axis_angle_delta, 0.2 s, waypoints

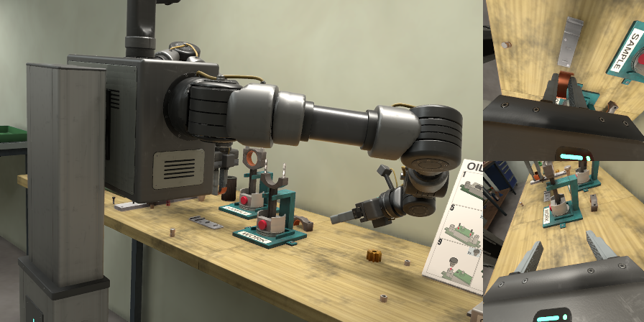R 539 -204 980, -9 89 -45, 99 10 0, 84. L 414 176 976, 0 0 -100, 99 12 0, 20. Base. Camera -503 -1024 1343, 63 76 -18, 77 -63 6

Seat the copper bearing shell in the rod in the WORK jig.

right position: -0.1 0.1 0.0; rotation: -0.66 -0.48 -0.58 0.3
left position: 1.4 -3.3 9.4; rotation: -0.56 0.24 0.79 0.5; gripper: 1.6
base: 0.0 0.0 0.0
